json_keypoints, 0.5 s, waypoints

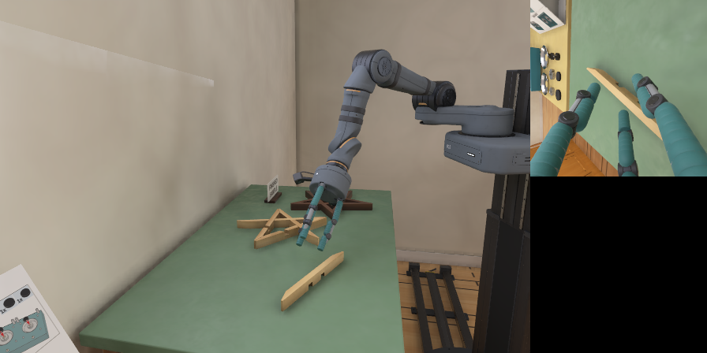R 634 261 88, 43 61 -67, 52 -77 -37, 52. Base. Camera 768 1199 486, -3 -97 -24, -100 4 -3
{"arm": {"points": [583.0, 187.9, 167.6, 615.7, 289.0, 101.1, 653.3, 233.2, 74.2]}, "base": [0.0, 0.0, 0.000]}

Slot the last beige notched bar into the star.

{"arm": {"points": [569.8, 247.7, 143.9, 607.9, 346.7, 77.1, 642.5, 288.9, 50.4]}, "base": [0.0, 0.2, 0.000]}
